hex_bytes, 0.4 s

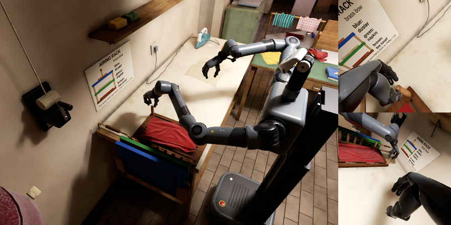R 282 804 1206, 0 100 0, -99 0 -12, 40, tips 17 19 124, 26 75 125, 6 75 125, -15 75 121. L -106 918 1046, 0 100 0, 79 0 -62, 27, tips 17 -25 124, 25 -69 125, 6 -69 125, -13 -40 66. Base. Camera 1885, 0 69 73, 100 0 0

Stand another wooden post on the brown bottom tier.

800800800800800800955800800800800800800800800800800800800806801713800800800B74800800800800800800800800800800800800800800800
